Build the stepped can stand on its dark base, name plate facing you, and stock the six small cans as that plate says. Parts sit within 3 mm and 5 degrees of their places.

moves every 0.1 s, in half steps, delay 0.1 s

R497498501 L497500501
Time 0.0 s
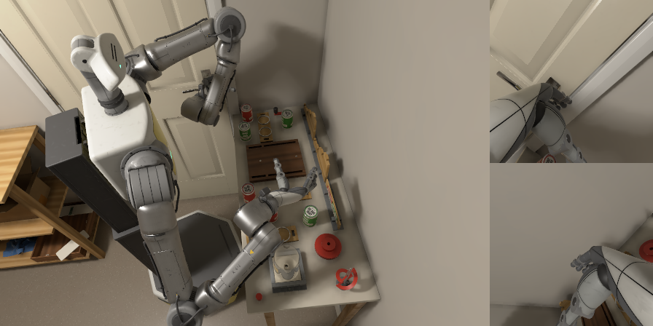C553 R517697388517499598591538484103t509490633i525612635m507613635r489613631e430736295 L456708512583524551553494416103t509510633i525388635m506387635r489387631e471632489

R497494501 L497496501
R497484501e502488501 L497486501e500484500
R497472501e502472501 L496472503e500472500
R496460503e502460501 L496460503e499460502
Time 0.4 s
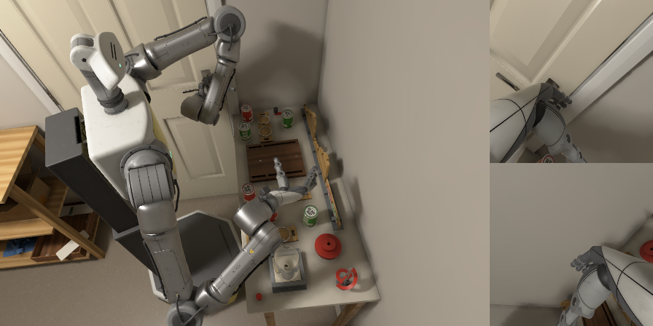C553 R517695388517499598591538484103t509490633i525612635m507613635r489613631e430735295 L456705512583524551553494416103t509510633i525388635m506387635r489387631e471631489

R496450503e507456499 L496450500e497448501
R497442501e512454500 L497444501e496440500
R497448501e509456500 L497450501e497448501
R497454501e504458502 L497456501e499456502
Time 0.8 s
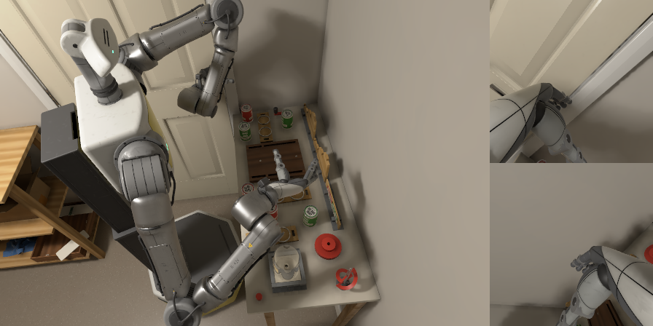C553 R517684388518499598591538484103t509490633i525612635m507613635r489613631e431726295 L456695512583524551553494416103t509510633i525388635m506387635r489387631e471620489

R496458503e501458503 L497458501e500458500
R497456501e500458500 L497458501e500458500
R496456500e502458501 L497458501e500458500
R496456500e502458501 L496458503e500458500
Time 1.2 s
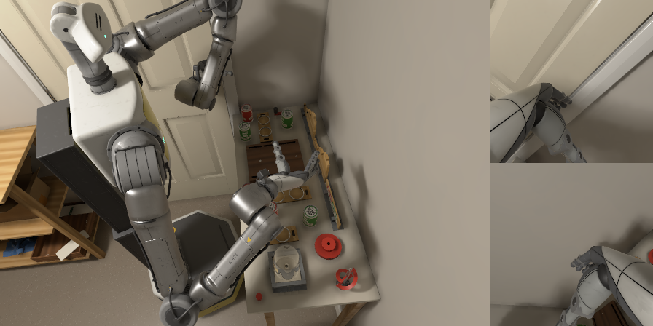C553 R517675388517499598591538484103t509490633i525612635m507613635r489613631e431717295 L456686512583524551553494416103t509510633i525388635m506387635r489387631e471611489

R496456503e502458501 L496456503e500456500
R496454503e504456500 L497454501e500452500
R497456501e502458501 L497458501e500456500
R497456501e502458501 L497458501e500458500
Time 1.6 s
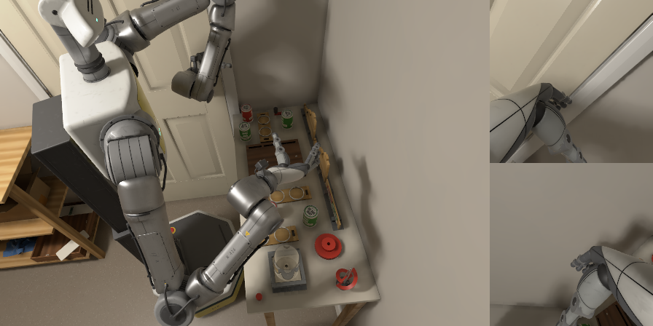C553 R517666388517499598591538484103t509490633i525612635m507613635r489613631e431708295 L456677512583524551553494416103t509510633i525388635m506387635r489387631e471602489

R497460501e499458502 L497462501e502464501
R496470503e492462502 L495472502e503474499
R496484503 L495486502
R497494501
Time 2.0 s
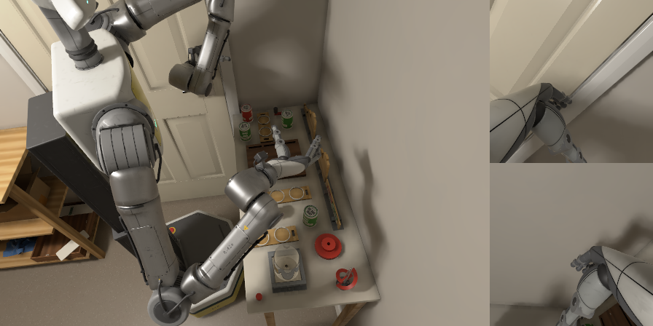C553 R517659388517499598591538484103t509490633i525612635m507613635r489613631e430699295 L456670512583524551553494416103t509510633i525388635m506387635r489387631e471595489

hold
hold
hold
hold
B499496495
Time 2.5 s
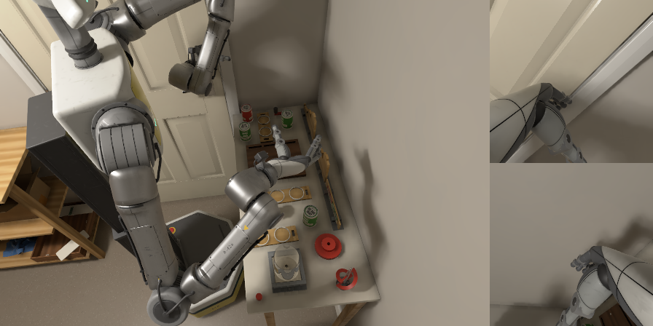C553 R517659388517499598591538484103t509490633i525612635m507613635r489613631e430698295 L456670512583524551553494416103t509510633i525388635m506387635r489387631e471594489

B497485482
B494472466
L501494487 B490460451
B487451440
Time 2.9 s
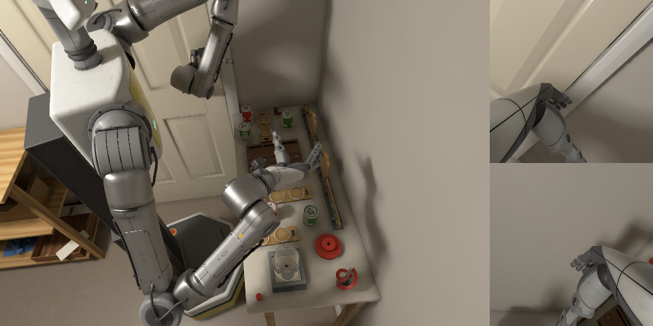C553 R516659378522500597590538479103t509490633i525612635m507613635r489613631e426698287 L462671505585524546549493413103t509510633i525388635m506387635r489387631e477594479

B485445433
B485444431
B486446433
B487452440
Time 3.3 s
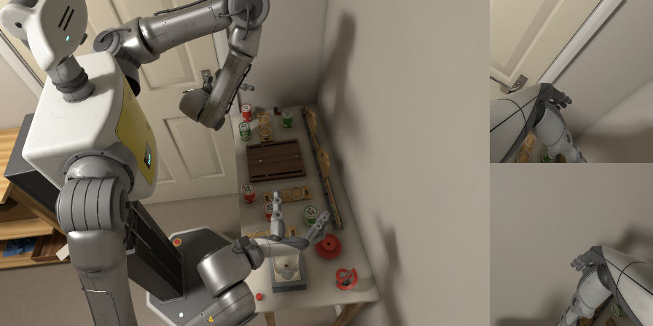C553 R512659326540499592585539463103t509490633i525612635m507613635r489613631e405698258 L483670462592524530532495405103t509510633i525388635m506387635r489387631e491594437

B490460451
B493472465
B497485481
hold
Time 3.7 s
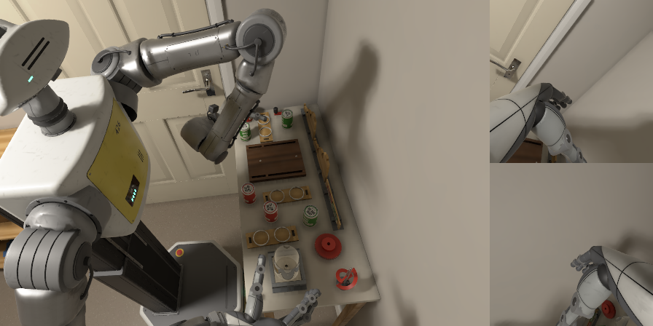C553 R501659289554499584578539451103t509490633i525612635m507613635r489613631e386699238 L493669427596524515517495402103t509510633i525388635m506387635r489387631e498594401

hold
R500498509
hold
hold
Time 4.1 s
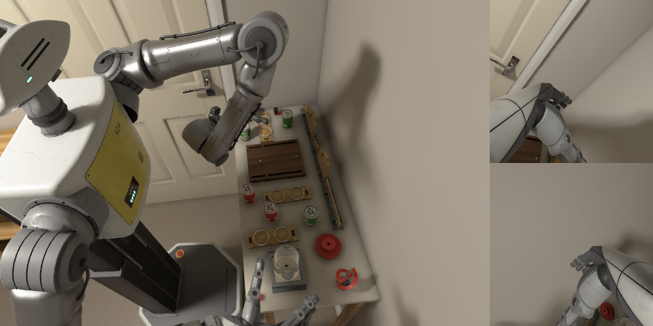C553 R501659291554500584578538450103t509490633i525612635m507613635r489613631e386699238 L494670429596524515517494402103t509510633i525388635m506387635r489387631e498594401

hold
hold
hold
hold
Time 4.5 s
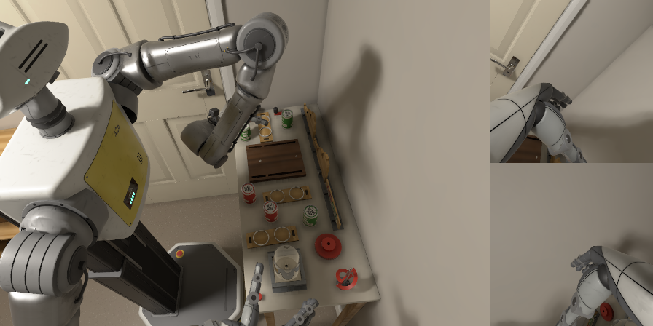C553 R501659289554499584578538450103t509490633i525612635m507613635r489613631e385698237 L493670427596524515517494402103t509510633i525388635m506387635r489387631e498594400

hold
hold
L493506501497496501500
L486522501492490502500
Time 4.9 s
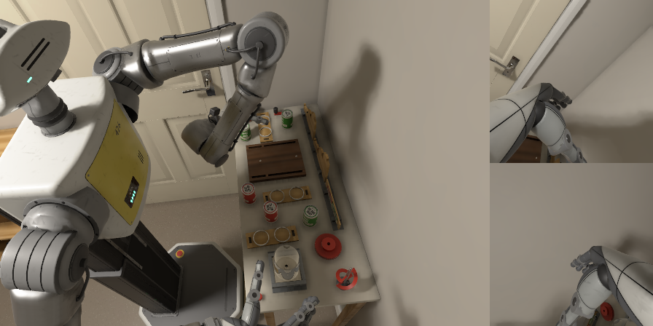C553 R501659289554499584578538450103t509490633i525612635m507613635r489613631e385698238 L493670428596524515517494402103t509510633i525388635m506387635r489387631e498594401

L476546503484480507500
L464568503477466512500e510538551
L450584500470454513500e512552569
L435598489464444516500e509568583
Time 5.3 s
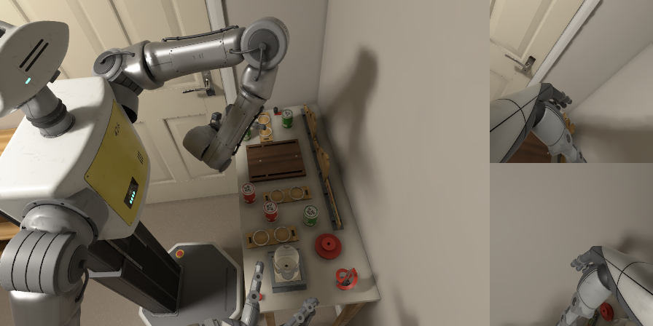C553 R501659289554499584578538450103t509490633i525612635m507613635r489613631e385698238 L488679428591531526532486406103t509510633i525388635m506387635r489387631e500600406

L422606475459432521500e502582599
L414606462455420523500e493586612
L412602444454408525500e481594617
L420592430452398524500e466596628
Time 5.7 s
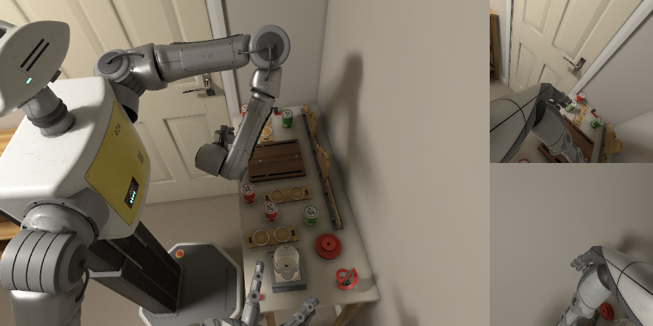C553 R501659289554499584578538450103t509490633i525612635m507613635r489613631e385698237 L472701424566553554574471439103t509510633i525388635m506387635r489387631e500617425

L437576420455392523500e451598630
L464560416458386522500e435594631
L496546420462380520500e419588629
L531534440468380517500e408576625
